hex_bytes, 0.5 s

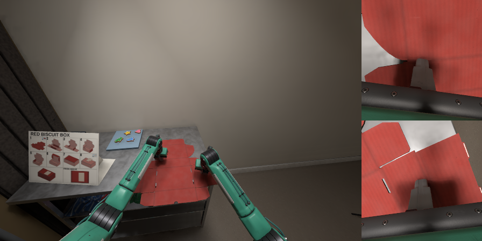R 136 666 477, -3 95 30, 99 8 -15, 0. L -133 666 575, 9 96 26, 99 -5 -14, 0. Base. Camera 1543, 0 52 85, 100 0 0

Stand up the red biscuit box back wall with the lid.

ABB84A6C0BC579A909FFF6199F15D6770A2B95E9F27FE7FF7FD
